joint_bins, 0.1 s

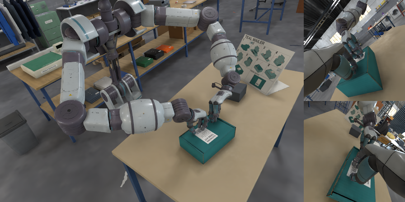R joints 74 42 -84 96 90 -46 -34, 634 -42 897, 1 3 -100, 18 98 3, 31, tips 20 32 153, 30 84 155, 5 83 155. L joints 87 44 -115 84 7 35 50, 670 72 892, 17 -52 -84, -1 85 -53, 0, tips 20 -55 148, 29 -66 155, 9 -55 79. Torso joints 556. Base. Camera 1049 -662 1673, -61 52 -60, 73 67 -17

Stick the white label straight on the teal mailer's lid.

129 126 127 123 131 128 124 66 129 129 128 127 127 127 128 128 128 128 128 128 127 128 129 128 0 128 128 128 128 128 128 128 128 128 128 128 128 128
